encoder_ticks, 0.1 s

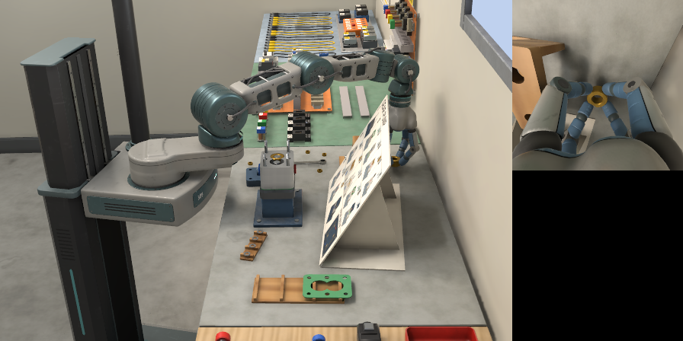R joints -23 -20 73 32 13 80 56, 613 401 838, -4 -9 -99, 90 -43 0, 31, tips 0 -25 157, 24 0 157, 0 25 157, -24 0 156. Torso joints 585. Base. Camera 767 -1436 1713, -27 86 -44, 96 27 -5
1791,1816,2878,2414,2191,2957,2685,31,0,-25,157,24,0,157,0,25,157,-24,0,156,585,0,0,2048

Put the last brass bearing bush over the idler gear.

1823,1768,2805,2467,2172,2974,2606,16,0,-19,155,16,0,153,0,17,153,-17,0,154,585,0,0,2048
